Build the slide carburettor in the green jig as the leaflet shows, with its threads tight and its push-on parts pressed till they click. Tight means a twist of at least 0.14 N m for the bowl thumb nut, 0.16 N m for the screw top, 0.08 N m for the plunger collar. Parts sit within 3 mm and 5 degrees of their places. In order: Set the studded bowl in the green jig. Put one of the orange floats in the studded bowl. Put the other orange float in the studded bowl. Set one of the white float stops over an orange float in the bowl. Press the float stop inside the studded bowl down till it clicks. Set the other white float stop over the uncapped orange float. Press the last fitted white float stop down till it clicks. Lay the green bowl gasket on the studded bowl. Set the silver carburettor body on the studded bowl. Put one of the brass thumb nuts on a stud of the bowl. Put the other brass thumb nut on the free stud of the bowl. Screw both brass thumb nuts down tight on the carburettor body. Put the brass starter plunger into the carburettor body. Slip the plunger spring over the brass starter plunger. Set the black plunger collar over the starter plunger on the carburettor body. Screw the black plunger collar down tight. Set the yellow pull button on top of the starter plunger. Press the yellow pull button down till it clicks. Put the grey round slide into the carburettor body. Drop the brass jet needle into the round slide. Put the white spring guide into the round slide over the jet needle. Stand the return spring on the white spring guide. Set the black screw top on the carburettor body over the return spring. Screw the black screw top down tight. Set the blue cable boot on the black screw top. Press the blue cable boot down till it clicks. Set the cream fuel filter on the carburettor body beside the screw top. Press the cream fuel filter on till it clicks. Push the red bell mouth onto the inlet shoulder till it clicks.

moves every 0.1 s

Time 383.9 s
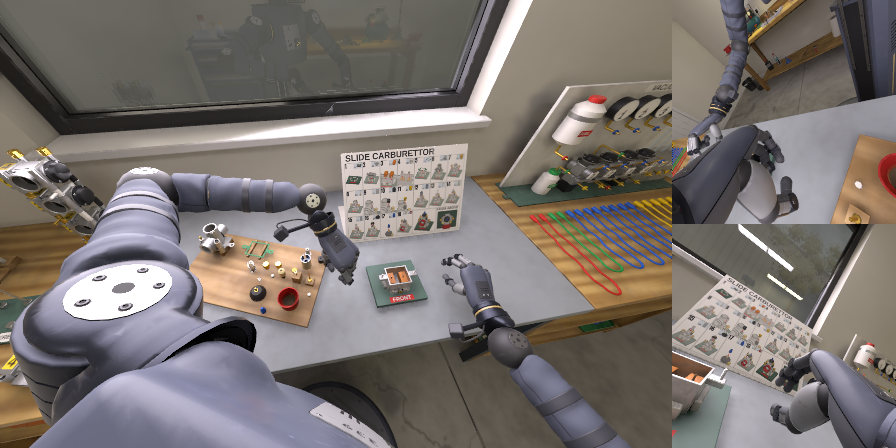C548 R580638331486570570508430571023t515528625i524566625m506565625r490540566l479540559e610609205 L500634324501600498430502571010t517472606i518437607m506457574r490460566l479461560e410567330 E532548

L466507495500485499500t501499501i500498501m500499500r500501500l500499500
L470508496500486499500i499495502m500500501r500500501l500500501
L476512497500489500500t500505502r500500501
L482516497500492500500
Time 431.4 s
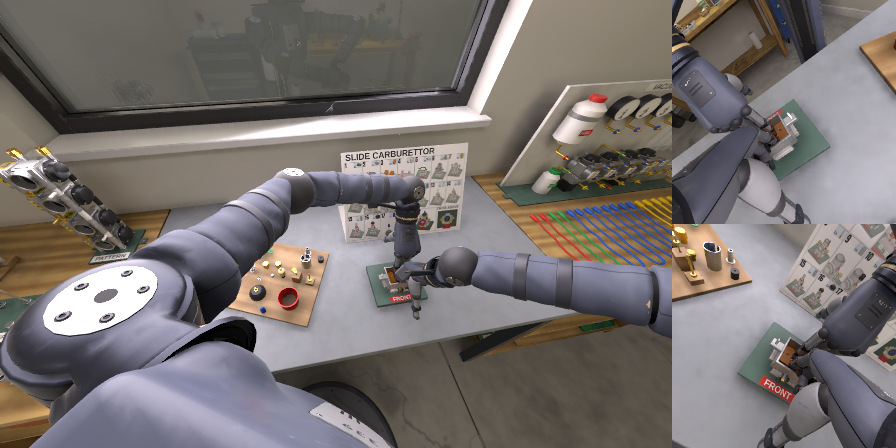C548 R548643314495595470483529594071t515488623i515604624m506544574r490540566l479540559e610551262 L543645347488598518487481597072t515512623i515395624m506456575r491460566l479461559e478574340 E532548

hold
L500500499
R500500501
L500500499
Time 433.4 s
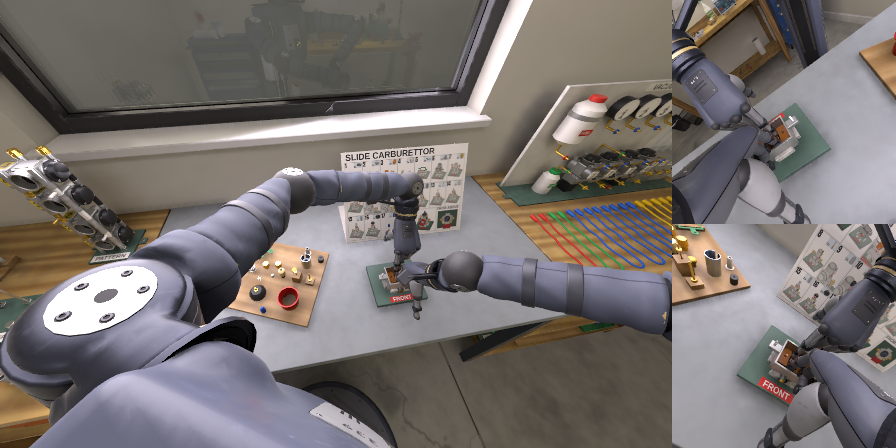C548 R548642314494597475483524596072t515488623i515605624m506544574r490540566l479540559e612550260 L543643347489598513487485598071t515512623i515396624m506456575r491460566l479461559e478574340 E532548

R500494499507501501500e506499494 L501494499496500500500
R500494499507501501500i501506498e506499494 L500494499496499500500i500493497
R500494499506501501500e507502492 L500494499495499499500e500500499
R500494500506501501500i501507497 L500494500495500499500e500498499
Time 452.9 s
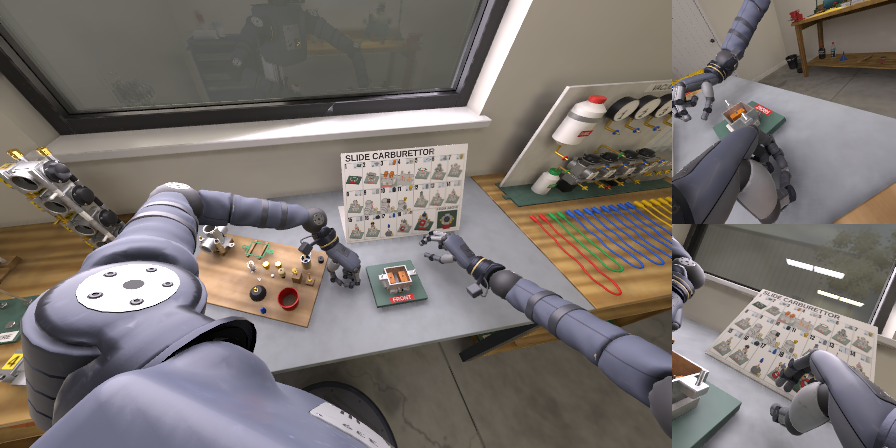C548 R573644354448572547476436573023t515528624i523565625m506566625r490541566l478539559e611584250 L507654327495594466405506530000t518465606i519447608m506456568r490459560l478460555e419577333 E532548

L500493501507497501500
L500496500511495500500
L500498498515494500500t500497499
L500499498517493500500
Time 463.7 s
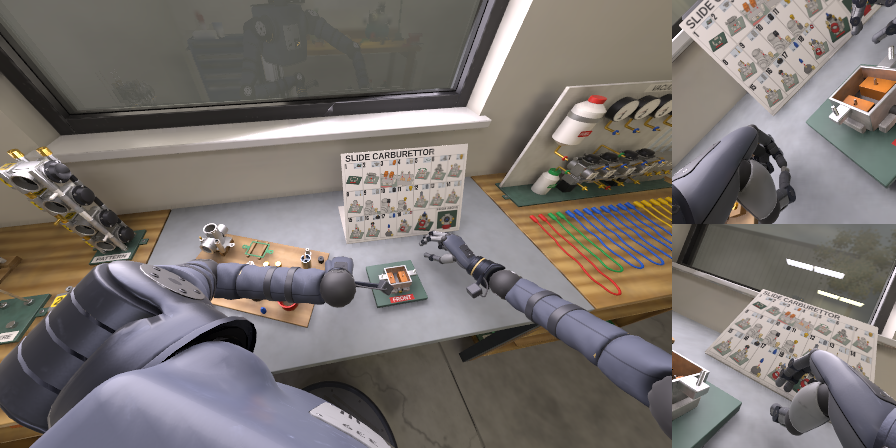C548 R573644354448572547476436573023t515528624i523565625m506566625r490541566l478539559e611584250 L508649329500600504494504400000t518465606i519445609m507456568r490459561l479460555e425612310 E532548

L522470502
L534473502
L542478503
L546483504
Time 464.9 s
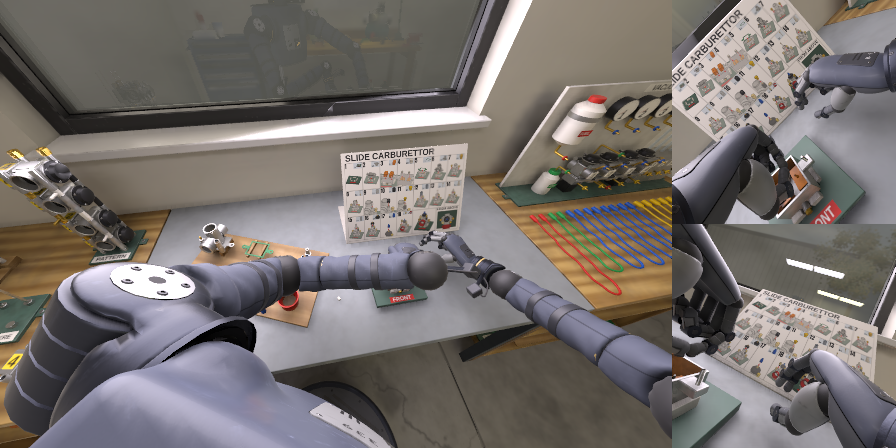C548 R573644354448572547476436573023t515528624i523565625m506566625r490541566l478539559e611584250 L549639332500600504494504400000t518460607i519448608m507457574r490460566l479461560e470615314 E532548

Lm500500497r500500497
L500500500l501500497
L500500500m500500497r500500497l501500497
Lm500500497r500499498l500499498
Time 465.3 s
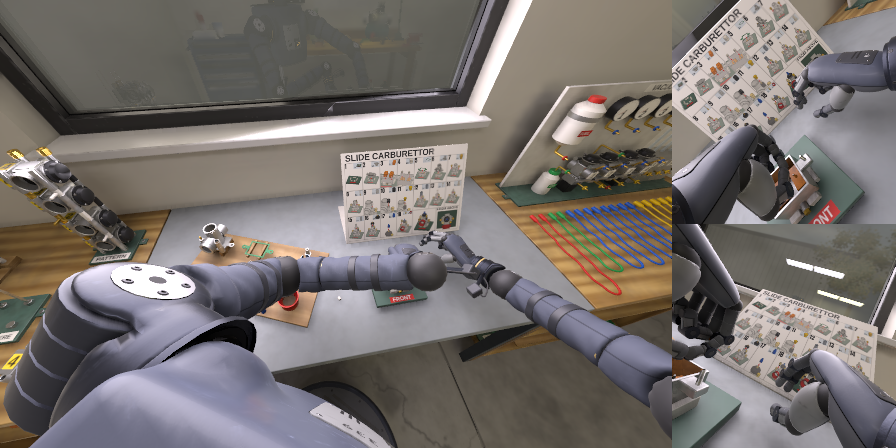C548 R573644354448572547476436573023t515528624i523565625m506566625r490541566l478539559e611584250 L549640332500600504494504400000t517460606i520449608m507457570r491460562l479461556e470615314 E532548

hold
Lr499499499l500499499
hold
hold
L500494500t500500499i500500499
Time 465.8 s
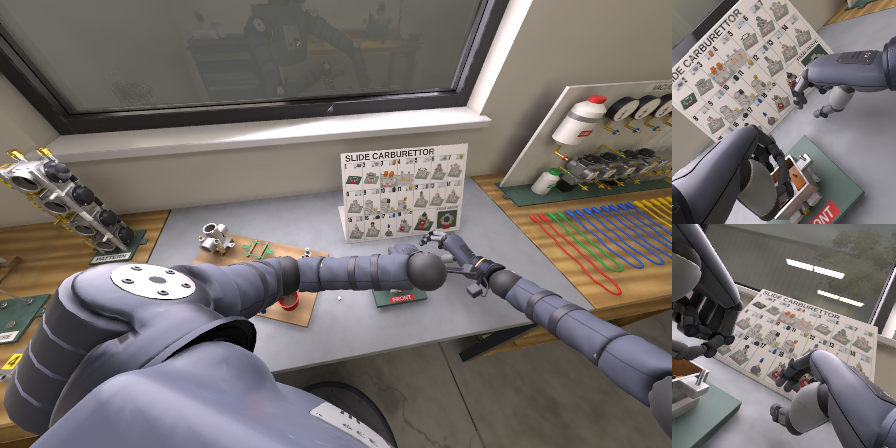C548 R573644354448572547476436573023t515528624i523565625m506566625r490541566l478539559e611584250 L549640332500600504494504400000t517460606i520449608m507457569r490459561l479460555e470615314 E532548

L499486499t500505501i499494500m500500503r500500502l500500502
L496481496500501501500t500509501i498488500m500500505r500502503
L492482492500503502500t500510502i498487500r500502504
L487489487501508504500t500507501r500501503l500500502
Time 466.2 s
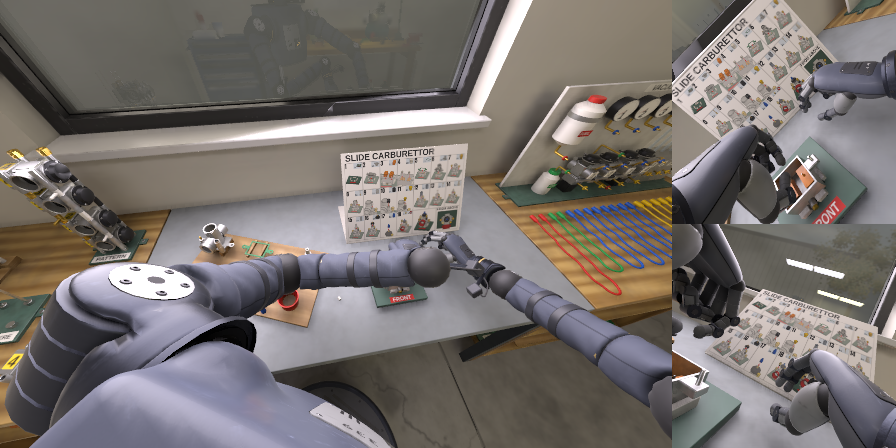C548 R573644354448572547476436573023t515528624i523565625m506566625r490541566l478539559e611584250 L547633330499600504492504400005t517468607i518439608m507457573r490461564l478460557e471614315 E532548

L483499483502513507500t500503499m499500501
L479508480503515509500r500499501
L477512477503516510500t500500499l500501501
L475514477503516510500i500501500
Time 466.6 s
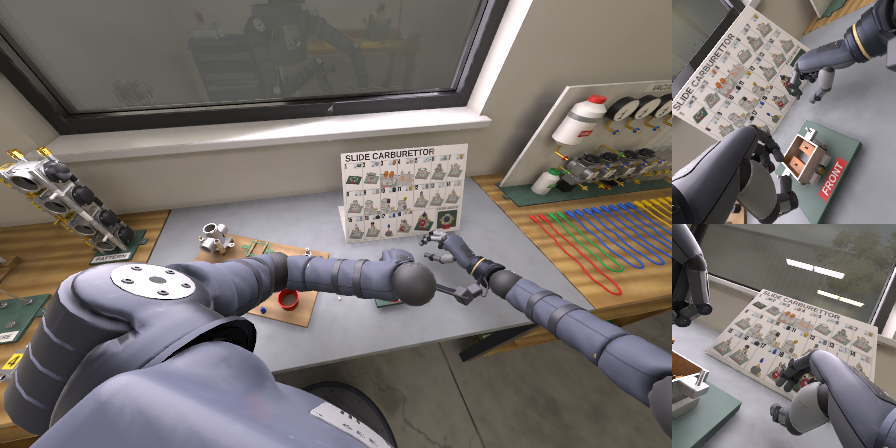C548 R573644354448572547476436573023t515528624i523565625m506566625r490541566l478539559e611584250 L539635322489599509471506405010t517471606i517435608m506457574r490460566l478460559e464614316 E532548

L474513480503516509500e476498505
L472513485503516509500l501501501e473495507
L471514490504516509500e470493507
L470514495505516508500e466491507
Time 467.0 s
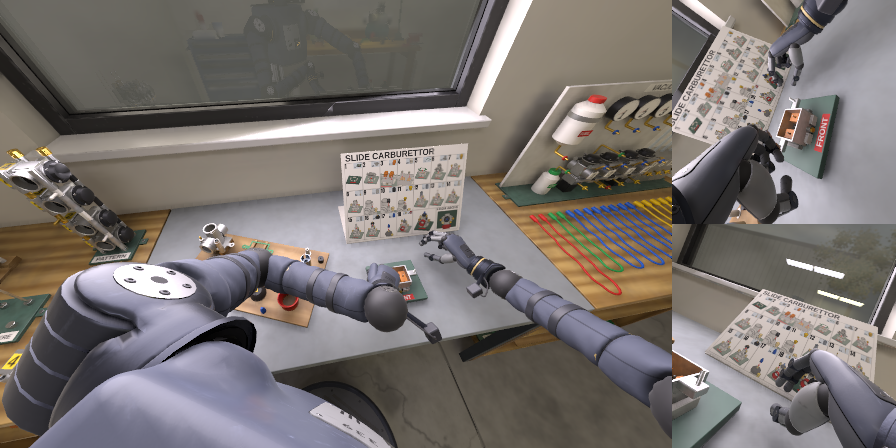C548 R573644354448572547476436573023t515528624i523565625m506566625r490541566l478539559e611584250 L527641316479596519448505415010t517471606i518435608m506457574r490460566l479461560e452613318 E532548

L468514500506516507500e462487508
L467514504506516507500
L467513506506516507500
L470512506506514506500
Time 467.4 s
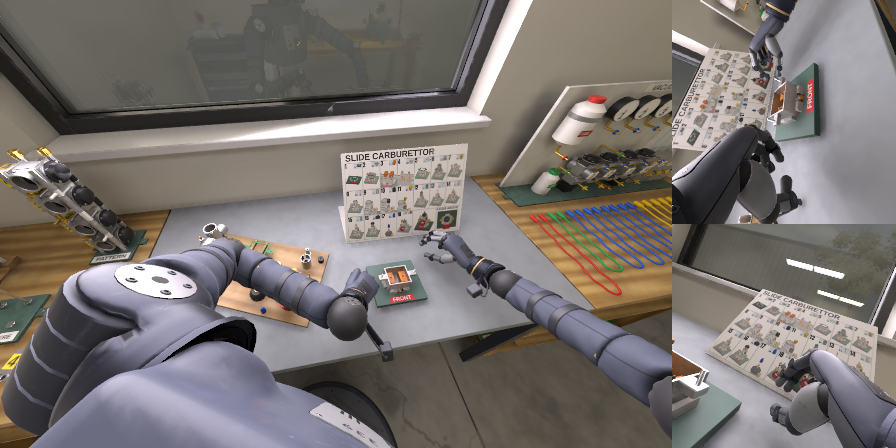C548 R573644354448572547476436573023t515528624i523565625m506566625r490541566l478539559e611584250 L513647317475591533429506430010t517471606i518435608m506457574r490460566l479461560e435606321 E532548

L474511506505512505500
L479509505504510504500
L484506504503507503500
L490503502502504502500
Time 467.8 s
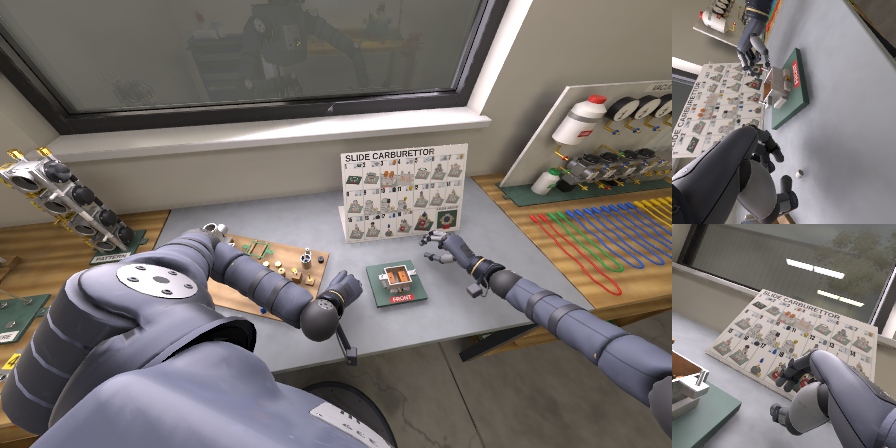C548 R573644354448572547476436573023t515528624i523565625m506566625r490541566l478539559e611585250 L504650320475587542419506441010t517471606i518435608m506457574r490460566l479461560e424600322 E532548

hold
hold
L501500500
hold
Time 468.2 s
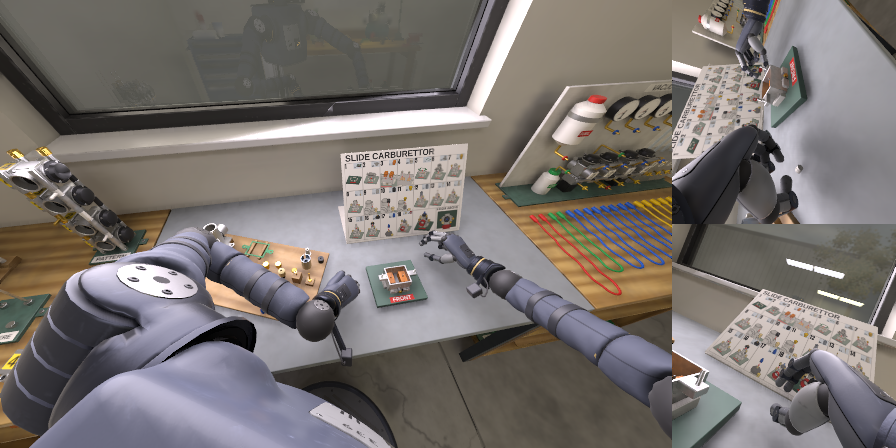C548 R573644354448572547476436573023t515528624i523565625m506566625r490541566l478539559e611584250 L503651320475587543418505443010t517471606i518435608m506457574r490460566l479461560e423599322 E532548

L500501500501500501500
L500502500503500502500
L501503500506500504500e511506501
L501504499509500506500
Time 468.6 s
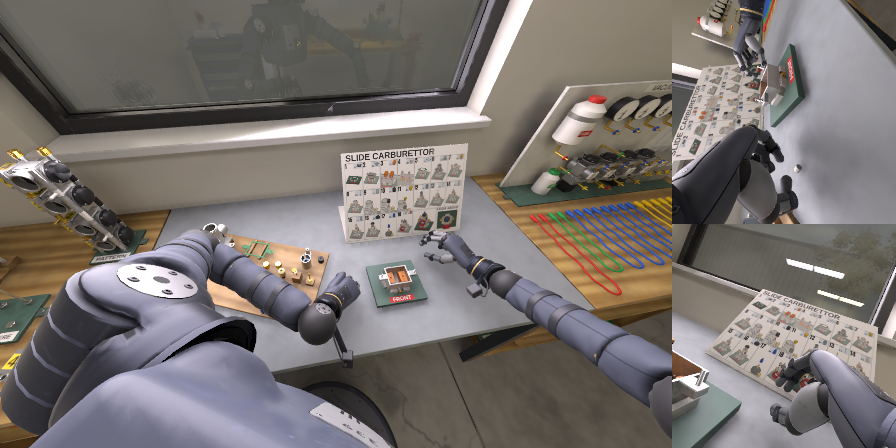C548 R573644354448572547476436573023t515528624i523565625m506566625r490541566l478539559e611584250 L503651320474585546418505443010t517471606i518435608m506457574r490460566l479461560e425601322 E532548

L501505499511499508500
L501506498511499508500
L501506498509499506500
L500509499506500504500
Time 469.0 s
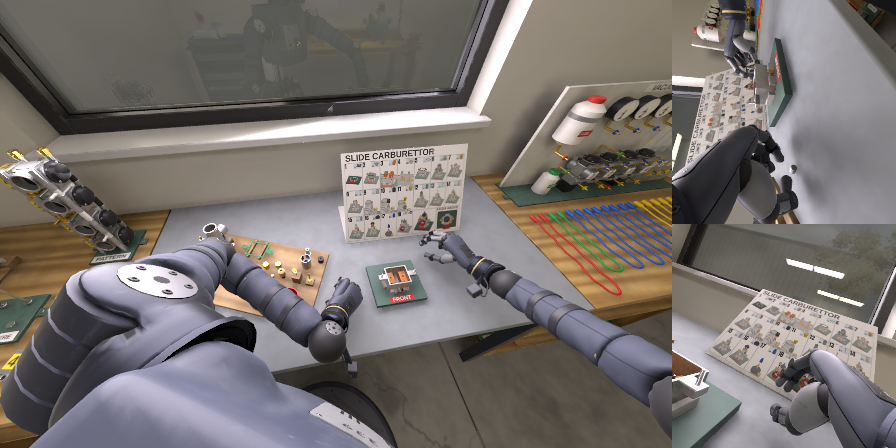C548 R573644354448572547476436573023t515528624i523565625m506566625r490541566l478539559e611584250 L503653320464573559418505443010t517471606i518435608m506457574r490460566l479461560e432606320 E532548

L500511500
hold
hold
Lt501500501
Lt501496501i501505500
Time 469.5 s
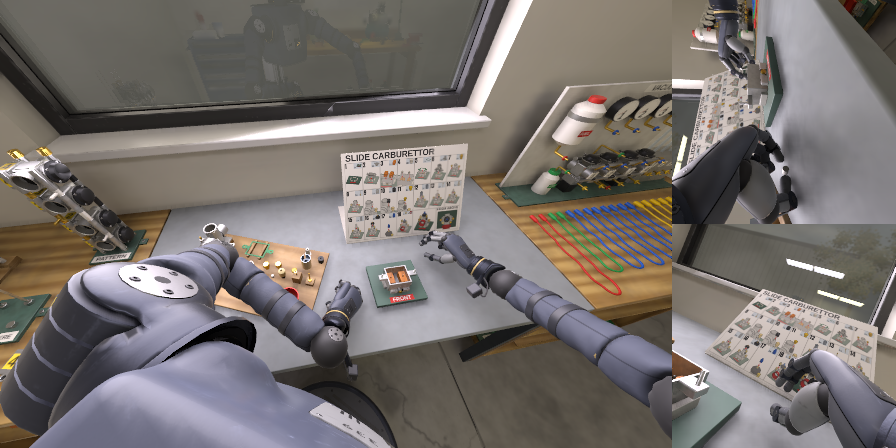C548 R573644354448572547476436573023t515528624i523565625m506566625r490541566l478539559e611585250 L503656320463571560418505443010t517471606i518435608m506457574r490460566l479461560e433608319 E532548

hold
L499501500t501496500i500505500
Lt501497500i500505500
Li500505500
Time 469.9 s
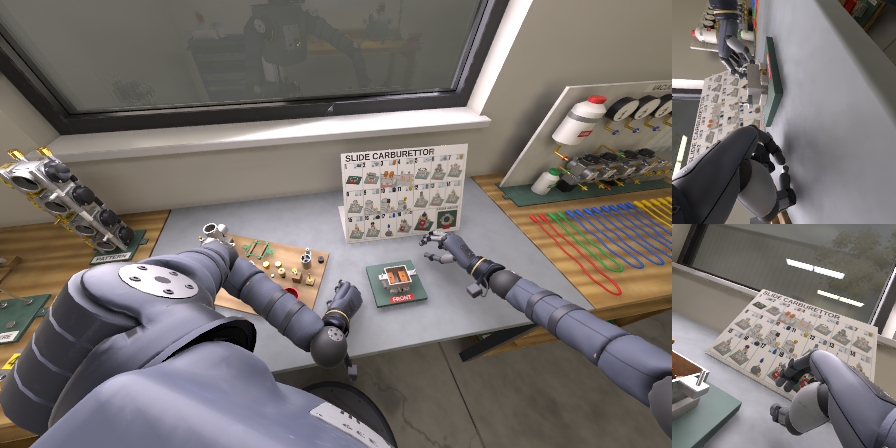C548 R573644354448572547476436573023t515528624i523565625m506566625r490541566l478539559e611585250 L503656320463571560418505443003t517466606i518441608m506457574r490460566l479461560e433608319 E532548

Lt501498500i501505500
Lt501498500i501505500
Lt501497500i501505500
Lt500501500i500501499
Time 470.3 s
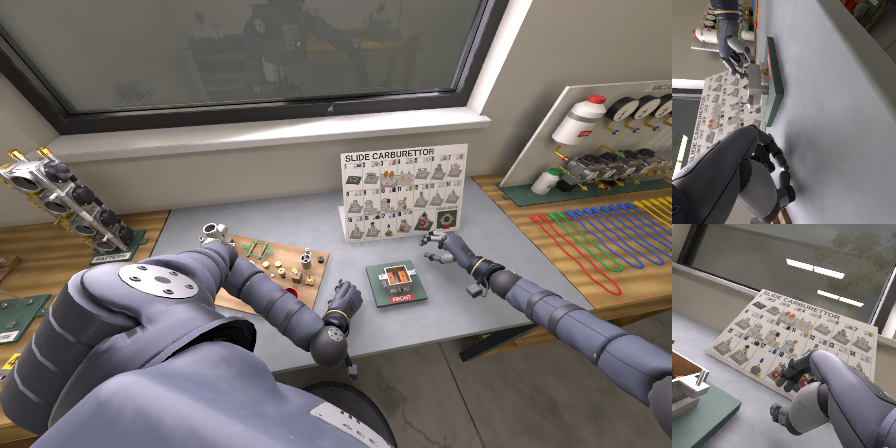C548 R573644354448572547476436573023t515528624i523565625m506566625r490541566l478539559e611585250 L503656320463571560418506443000t517464606i519444608m506457574r490460566l479461560e433608319 E532548

Lt500500499i500502498m500500499r500500499l500500499
Lm500500497r500500497l500500498
Lt500498499i500503499l501500497
Lt501498500i500502500m500500497r500500497
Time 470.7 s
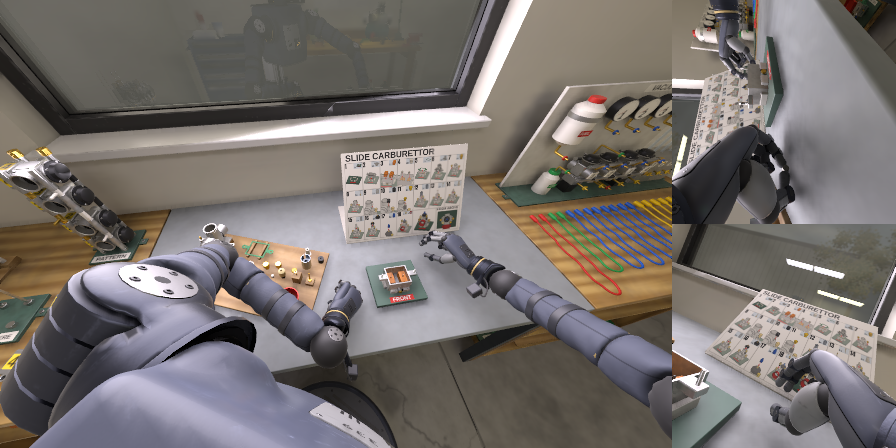C548 R573644354448572547476436573023t515528624i523565625m506566625r490541566l478539559e611585250 L503656320463571560418506443000t517465605i519445607m506457571r490460564l479461558e433608319 E532548

hold
Lm500499498r500499498l500499498
L500499500
L500496500
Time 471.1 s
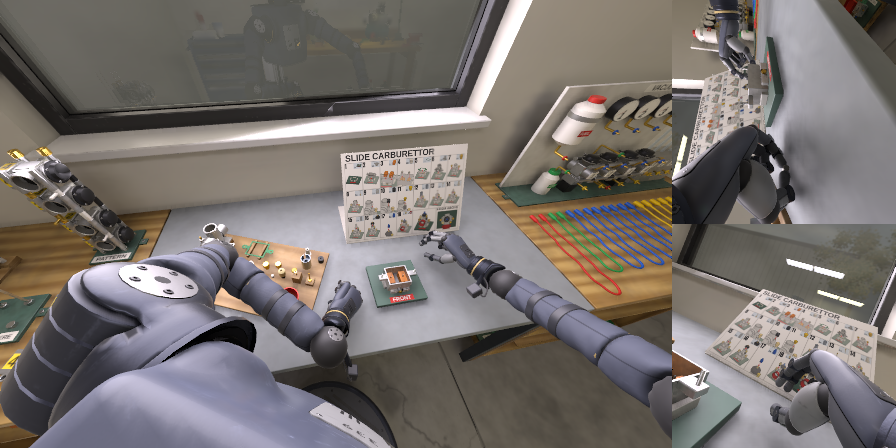C548 R573644354448572547476436573023t515528624i523565625m506566625r490541566l478539559e611585250 L503656320463571560418505443000t517464606i519445608m506456569r490459561l479460556e433608319 E532548

L500492500
L501489500499500499500
L502491500496500498500
L501495501493500495500
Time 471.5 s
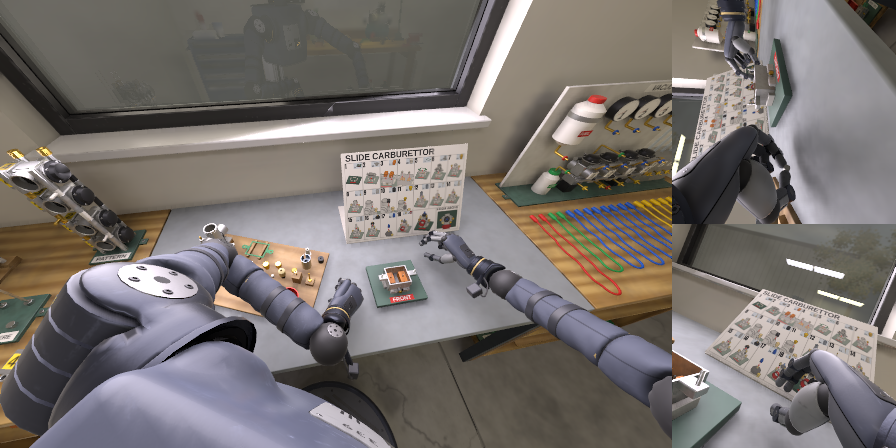C548 R573644354448572547476436573023t515528624i523565625m506566625r490541566l478539559e611584250 L503652320464573558418505443000t518464606i519445608m506456569r490459561l479460555e432607320 E532548

L500498502490500493500e486487506
L500499502487501491500
L500499502486501490500
L500499502485501490500
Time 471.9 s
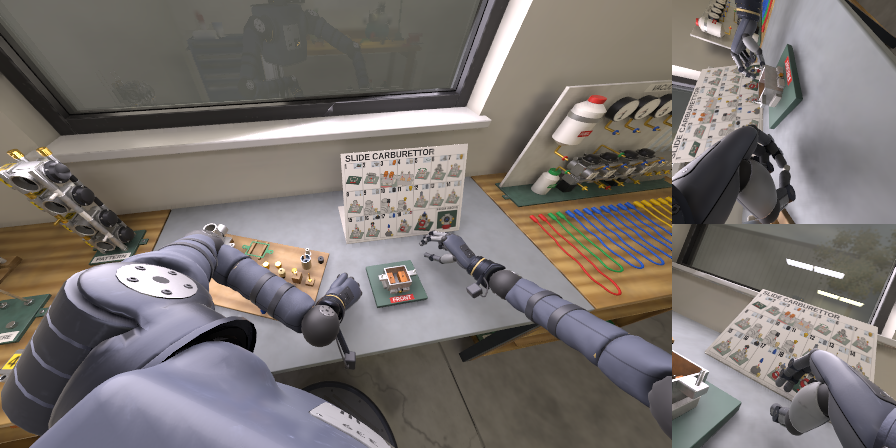C548 R573644354448572547476436573023t515528624i523565625m506566625r490541566l478539559e611585250 L504652320473584547418505443000t518464606i519445608m506456569r490459561l479460555e424600322 E532548

L501500502485501489500
L501500502485501489500
L501500502484501489500
L501500503484501489500
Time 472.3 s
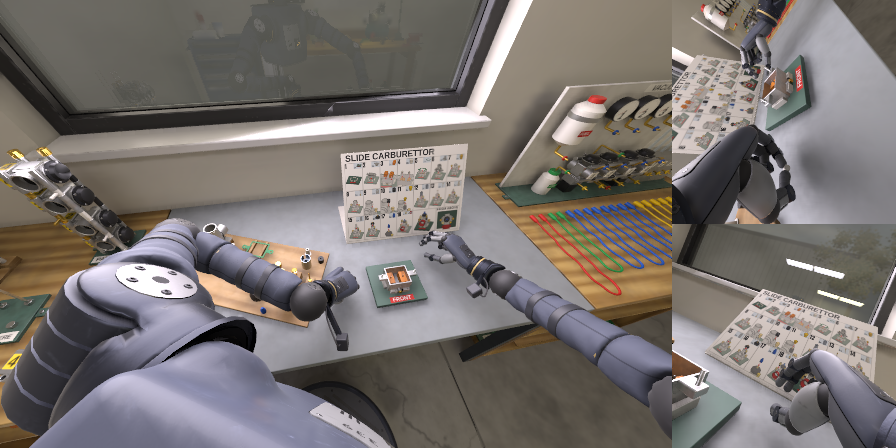C548 R573644354448572547476436573023t515528624i523565625m506566625r490541566l478539559e611585250 L505653320489596524418505443000t518464606i519445608m506456569r490459561l479460555e415592323 E532548

L501500503485501489500
L501500502485501489500
L501501502485501489500
L501501502484501489500
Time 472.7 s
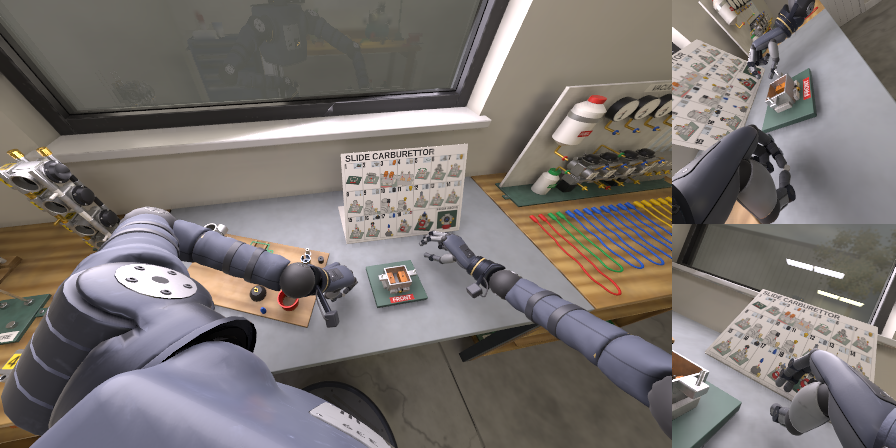C548 R573644354448572547476436573023t515528624i523565625m506566625r490541566l478539559e611585250 L506653320505600502418505443000t518464606i519445608m506456569r490459561l479460555e407583322 E532548

L500501503484501490500
L501501503485501490500
L501502502486501490500
L501502501487501490500
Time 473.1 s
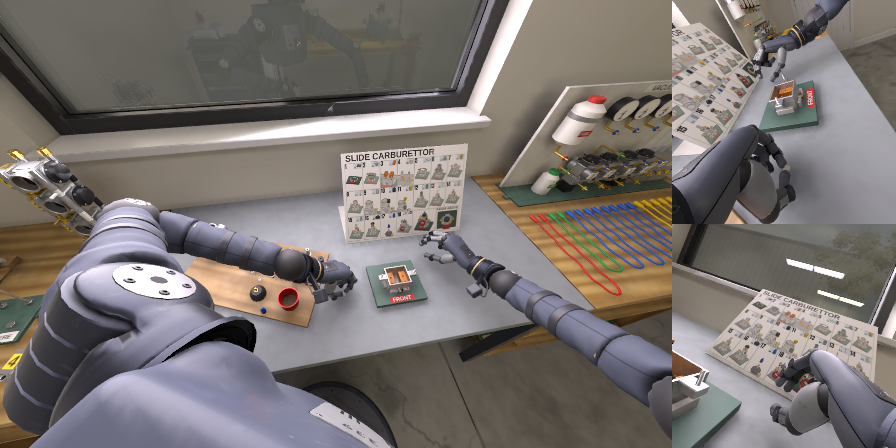C548 R573644354448572547476436573023t515528624i523565625m506566625r490541566l478539559e611585250 L507653321517597483418505443000t518464606i519445608m506456569r490459561l479460555e403578321 E532548

L501501501489501492500
L501500501492501494500
L500500501495500496500
hold
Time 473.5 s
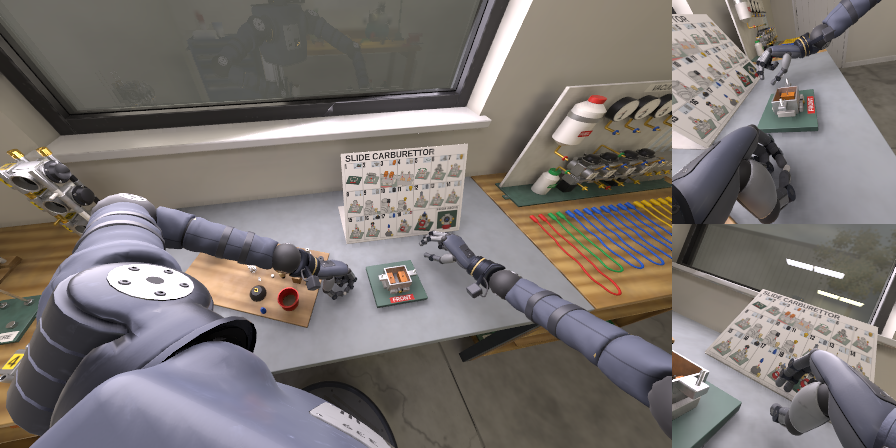C548 R573644354448572547476436573023t515528624i523565625m506566625r490541566l478539559e611585250 L507654321528591468418505443000t518464606i519445608m506456569r490459561l479460555e402575322 E532548

hold
hold
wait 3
L501500499
Lt499498499i500503499
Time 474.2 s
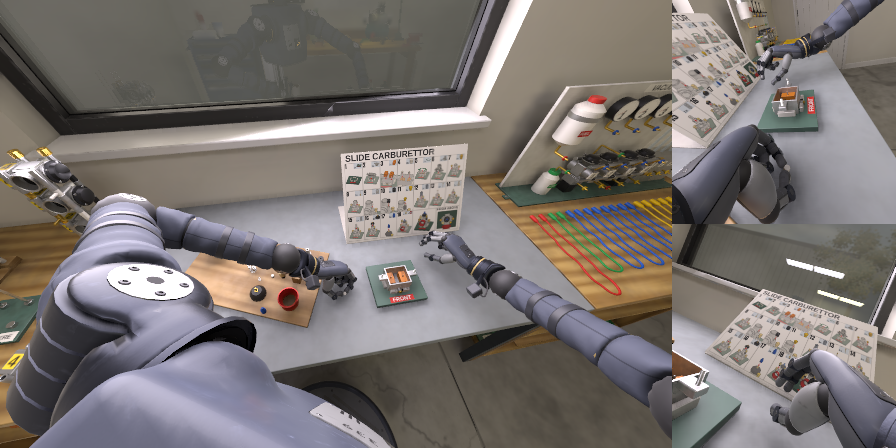C548 R573644354448572547476436573023t515528624i523565625m506566625r490541566l478539559e611585250 L507654321528590468418505443000t518464606i519445608m506456569r490459561l479460555e402575322 E532548

hold
hold
L499502500
L499505500
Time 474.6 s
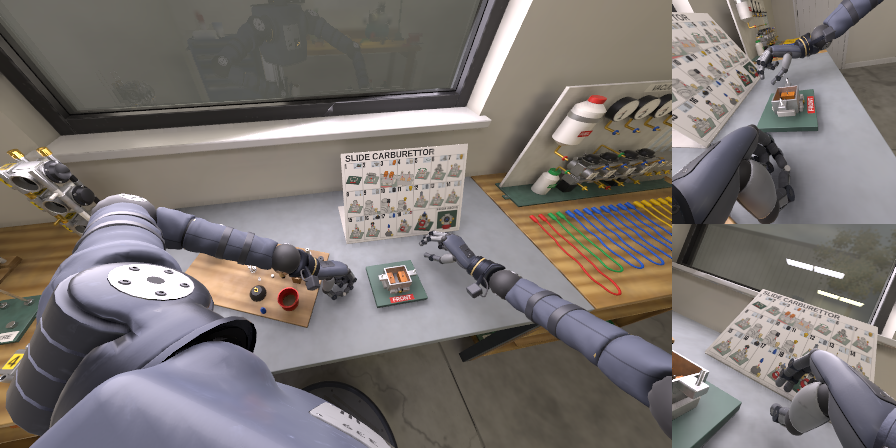C548 R573644354448572547476436573023t515528624i523565625m506566625r490541566l478539559e611585250 L507654321528591468418505443000t517464606i519446608m506456569r490459561l479460555e402575322 E532548

L500506500
L501505500
L500506500
L500506500
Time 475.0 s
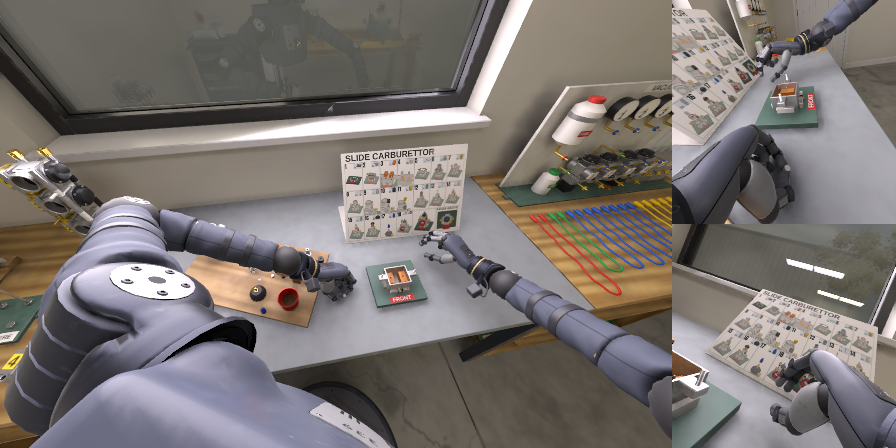C548 R573644354448572547476436573023t515528624i523565625m506566625r490541566l478539559e611585250 L507657321528590468418505443000t517464606i519446608m506456569r490459561l479460555e403577321 E532548

hold
hold
Li500502499
Lt500499500i500501500
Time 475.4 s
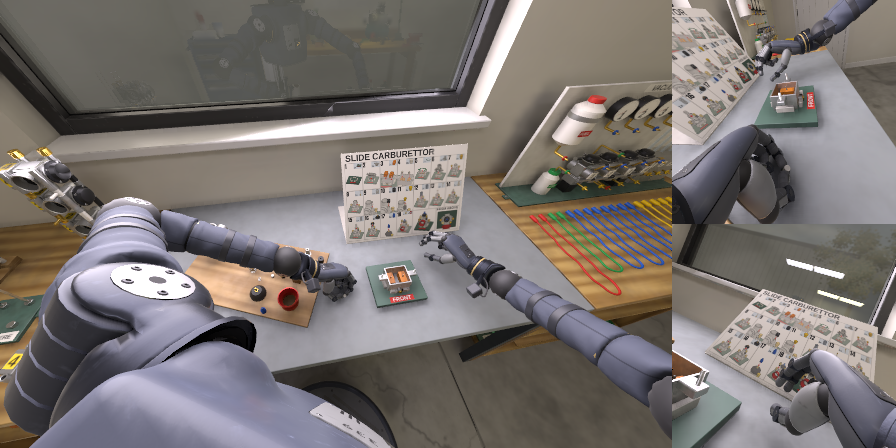C548 R573644354448572547476436573023t515528624i523565625m506566625r490541566l478539559e611585250 L507657321528590468418505443000t517464606i519446608m506456569r490459561l479460555e403577322 E532548

Lt500501500i500499500
Lt500503500i500498500
Lt500504500i500496500
Lt500506502i499495500
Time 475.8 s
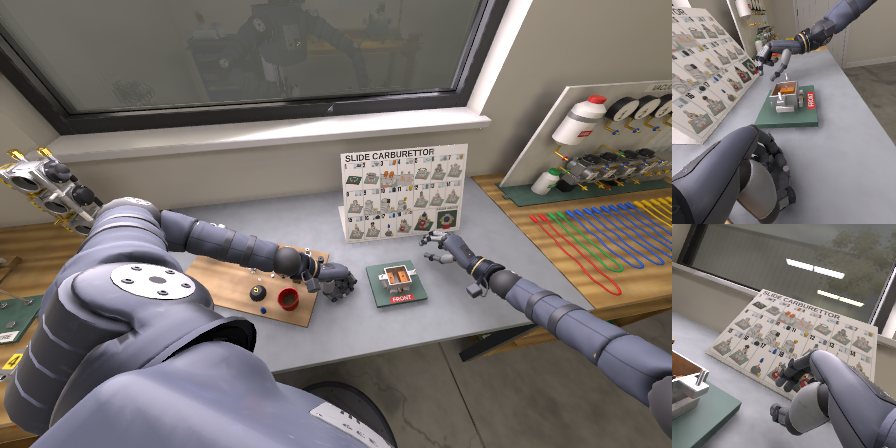C548 R573644354448572547476436573023t515528624i523565625m506566625r490541566l478539559e611585250 L507657321528590468418505443001t517466605i519444608m506456569r490459561l479460555e403577321 E532548

Lt500510502i499490500m500500502r500500502l500500502
Lt500511502i499492499
Lt499510501m500500502r500501503
Lt499507501m500501504r500500502l500500502
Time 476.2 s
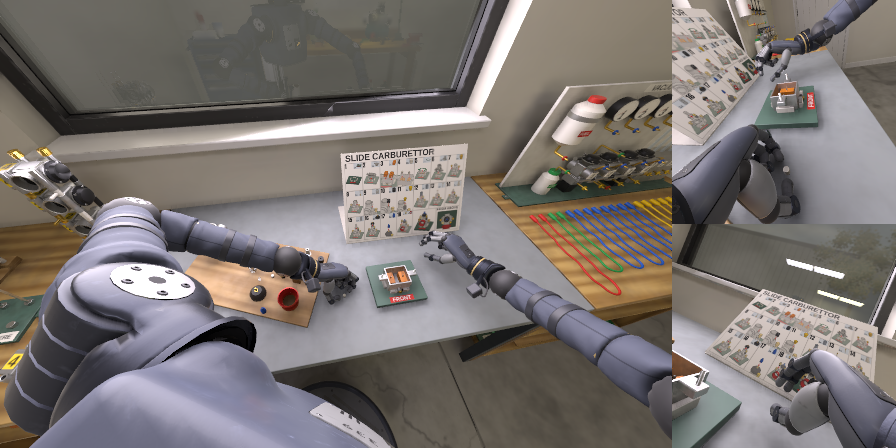C548 R573644354448572547476436573023t515528624i523565625m506566625r490541566l478539559e611585250 L507657321528590468418505443016t517476606i518434608m506456571r490460564l478460557e403577322 E532548

Lt499505501r500500502
Lt499503501m500500503r500500502
Lt499502501
Lt499501501l501501501
L499501499t499500501
L499498499
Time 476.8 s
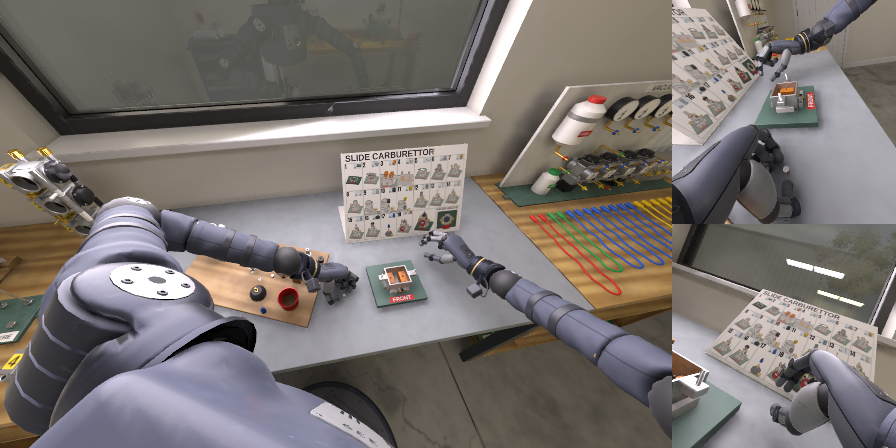C548 R573644354448572547476436573023t515528624i523565625m506566625r490541566l478539559e611585250 L507657321528591468418505443017t517477606i518434608m506456574r490460566l479461559e403577322 E532548

L499495500t499500500
L500493500t500499500
L501492499500499501500t501495500e500495502
L501493499502497503500e500498501
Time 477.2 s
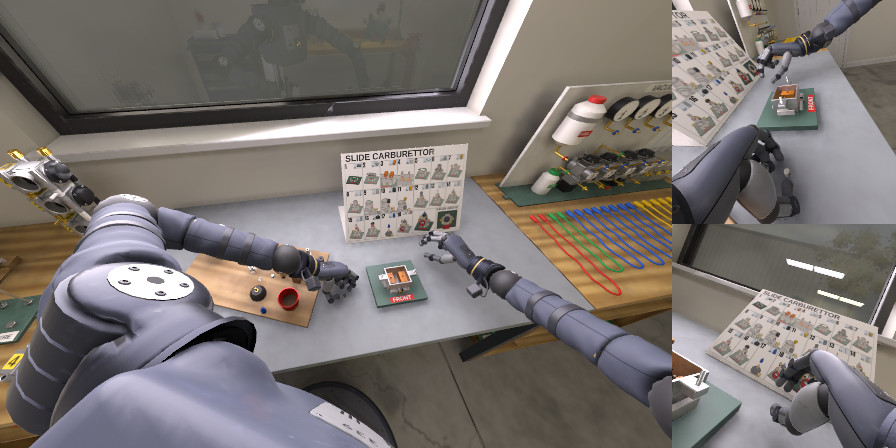C548 R573644354448572547476436573023t515528624i523565625m506566625r490541566l478539559e611585250 L507655320528591468418505443016t517476606i518434608m506456574r490460566l479461559e403576322 E532548

L501493500503496504500
L500494499503495504500
L500494499503495503500
L500496500502497502500
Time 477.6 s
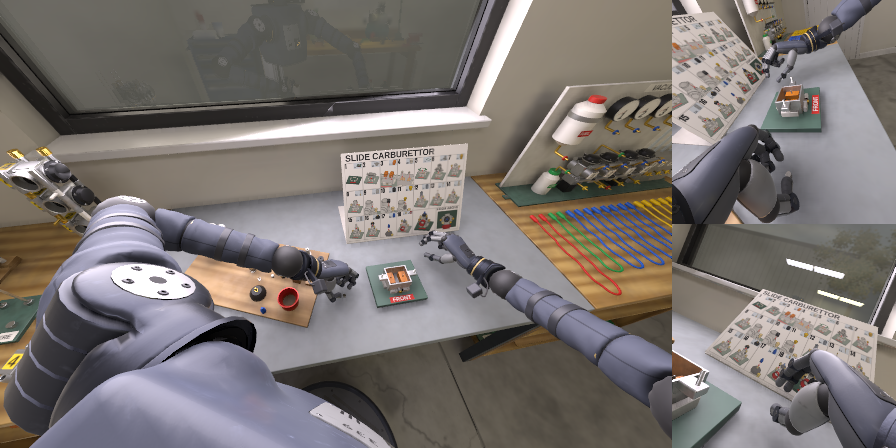C548 R573644354448572547476436573023t515528624i523565625m506566625r490541566l478539559e611585250 L507652320524594474422503437013t518473607i518434608m506456574r490460566l479461560e402576321 E532548

hold
L501499500
hold
L500499499500499501500
L500496499501494503500
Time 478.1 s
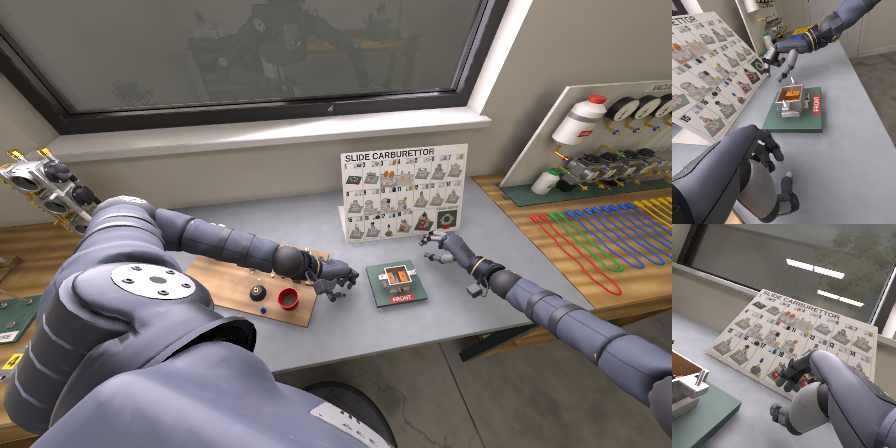C548 R573644354448572547476436573023t515528624i523565625m506566625r490541566l478539559e611584250 L507651321524594475423502436013t518473607i518434608m506456574r490460566l479461560e402576321 E532548

L501492499502489504500
L501494500502491503500
L500498500
hold
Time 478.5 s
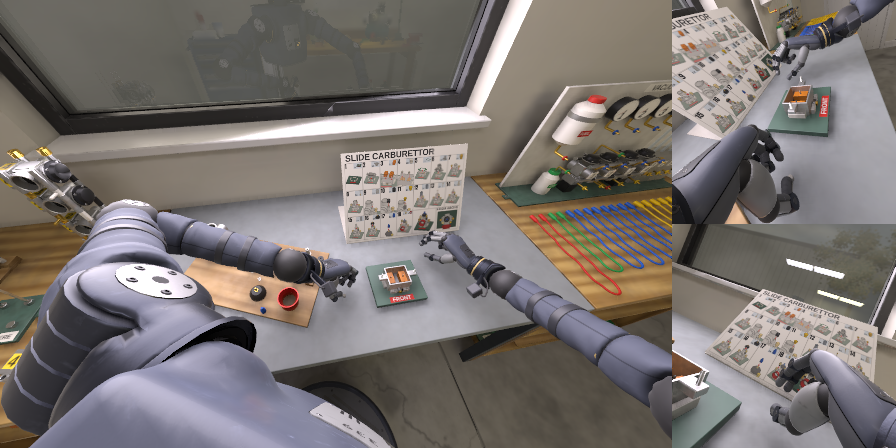C548 R573644354448572547476436573023t515528624i523565625m506566625r490541566l478539559e611585250 L507649321522595479430501428013t518473607i518434608m506456574r490460566l479461560e403578321 E532548

hold
hold
Lt500502504i499496506
Lt500512513i497484515
Lt499527517i497470516
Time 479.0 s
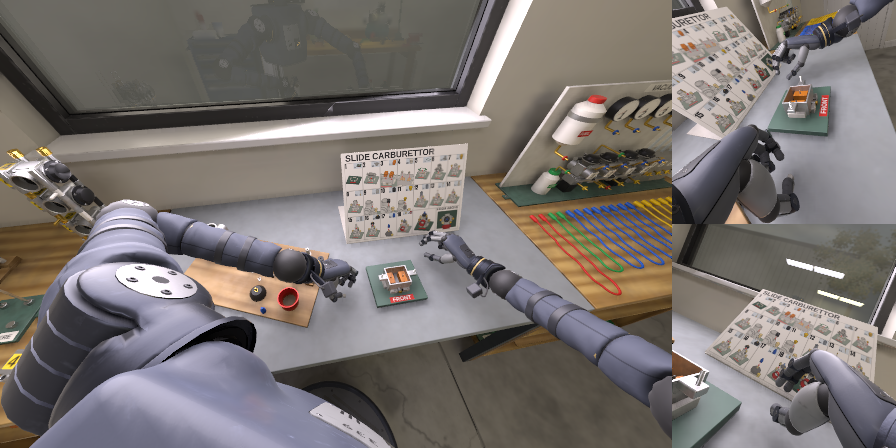C548 R573644354448572547476436573023t515528624i523565625m506566625r490541566l478539559e611585250 L507649321522595479430501428019t518476612i516428615m506456574r490460566l479461560e403578321 E532548

Lt500534512i499467509
Lt500527504
Lt498514499
Lt498506499
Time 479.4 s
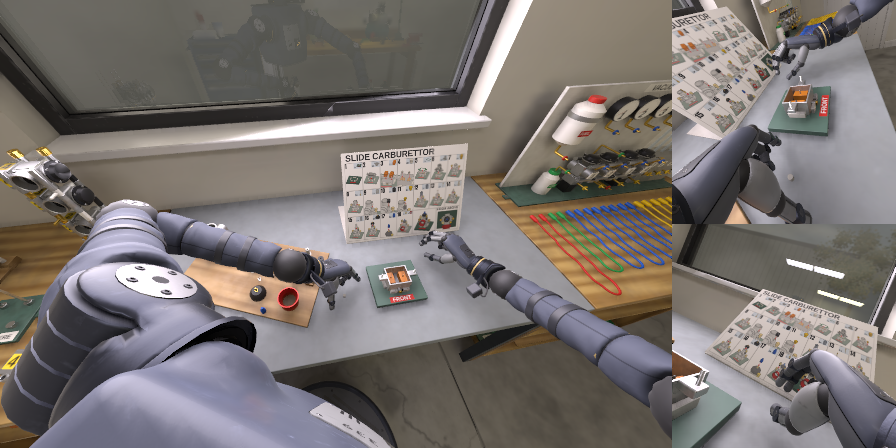C548 R573644354448572547476436573023t515528624i523565625m506566625r490541566l478539559e611585250 L507649321522595479430501428068t517509624i515396624m506456574r490460566l479461559e403578321 E532548

Li500498499
hold
Lt500496501i500504501
L500499500500499501500t500488502i500511501
L500499500500497502500t500488501i500511500
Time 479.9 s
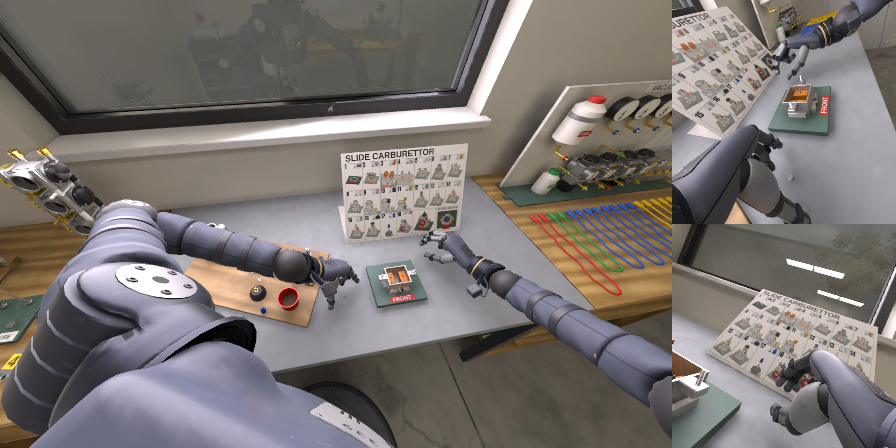C548 R573644354448572547476436573023t515528624i523565625m506566625r490541566l478539559e611585250 L507649321522595480431500428063t516508624i515403626m506456574r490460566l479461560e403578321 E532548

L500499499501496502500t500487500
L500499499501496501500t500490499i500508499
L500499499501495502500t500488500i500511500
L499499499501494503500t500487500i500512500
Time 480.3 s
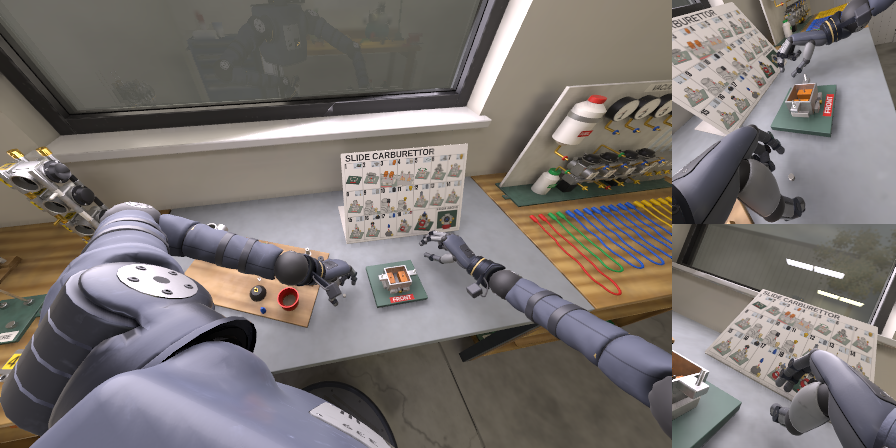C548 R573644354448572547476436573023t515528624i523565625m506566625r490541566l478539559e611585250 L507649321521596482435499424042t516493624i515416625m506456574r490460566l479461560e404580321 E532548

L499499499501493503500t500488500i500512500
L499499499501492503500t500490500i500512500
L499498499502492503500t500491500i500512500
L499498499502492504500t500492500i500505500
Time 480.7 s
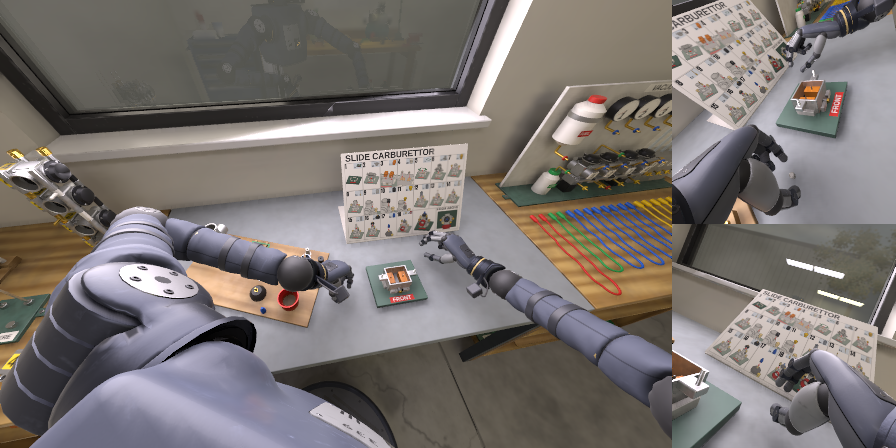C548 R573644354448572547476436573023t515528624i523565625m506566625r490541566l478539559e611584250 L507648320519597485443498418023t515480624i515429626m506456574r490460566l479461560e406583321 E532548

L499498499502491504500t500492500i500505500
L500498499502491504500t501488497i502515496m500500499r500500499l500500499
L499498499501491504500t500499500i500503500m500501500r500499500l500499500
L499498499501490504500t500490497i501510497m500500499r500500499
